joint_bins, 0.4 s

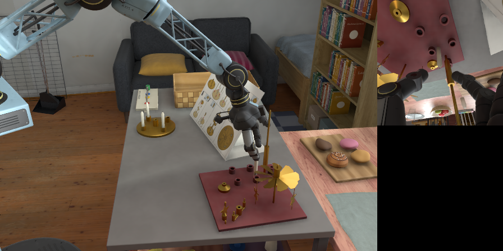R joints 46 55 13 79 -24 29 -57, 753 -555 135, 25 -22 -94, 80 60 7, 48, tips 0 -37 176, 30 123 158, 0 34 178, -30 124 157. Torso joints 587. Camera -62 -1254 798, 53 70 -48, 79 -61 -2

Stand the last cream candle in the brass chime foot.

126 135 125 126 127 122 130 49 128 136 128 128 128 128 128 120 128 128 128 128 128
